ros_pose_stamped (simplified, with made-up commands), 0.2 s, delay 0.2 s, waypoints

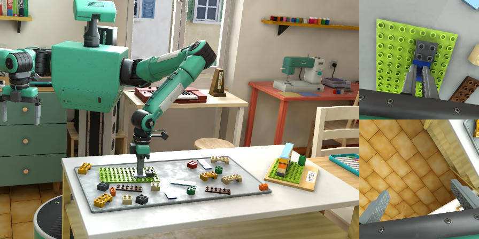R 631 -88 1000, 1 1 -100, 0 100 1, 110. L 540 345 812, 1 0 -100, 95 31 1, 10. Base. Camera 2074 568 1514, -95 -6 -29, -9 99 9
right_pose: {position: {x: 0.6314, y: -0.0880, z: 1.0004}, orientation: {x: 0.000, y: 1.000, z: 0.003, w: 0.003}}
right_gripper: {position: 0.1100}
left_pose: {position: {x: 0.5405, y: 0.3446, z: 0.8124}, orientation: {x: 0.586, y: 0.811, z: 0.004, w: 0.002}}
left_gripper: {position: 0.0105}
base: {forward: 0.0000, left: 0.0000, turn_left: 0.000}

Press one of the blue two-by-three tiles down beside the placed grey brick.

right_pose: {position: {x: 0.6331, y: -0.0863, z: 0.9995}, orientation: {x: 0.000, y: 1.000, z: 0.000, w: -0.001}}
left_pose: {position: {x: 0.5401, y: 0.3455, z: 0.8126}, orientation: {x: 0.586, y: 0.810, z: -0.001, w: 0.002}}
left_gripper: {position: 0.0100}
base: {forward: 0.0000, left: -0.0003, turn_left: -0.001}
